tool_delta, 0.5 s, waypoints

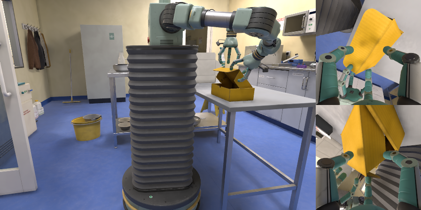R 479 105 1143, -29 65 70, -87 13 -48, 80, tips 0 -48 147, 42 24 146, -42 24 146. L 450 40 1246, -4 100 -1, 33 2 94, 80, tips 0 48 147, 42 -24 147, -41 -24 147. Base. Camera 1071, 0 25 97, 100 1 0

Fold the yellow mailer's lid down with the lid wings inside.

R501500500500499501499t500500500i500500500m502501500 L502499549493488500499t500499500i500500500m500500500 B500500500
